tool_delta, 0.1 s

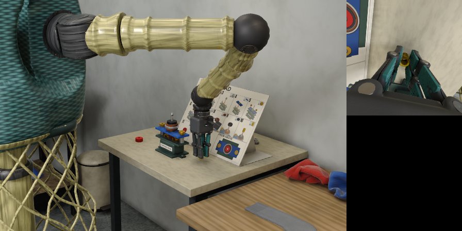R 115 668 1787, 0 100 -1, -79 -1 -61, 17. Base. Camera 708, 0 28 96, 100 -1 0

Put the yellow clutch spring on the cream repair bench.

R500500512501500500483 B500500500
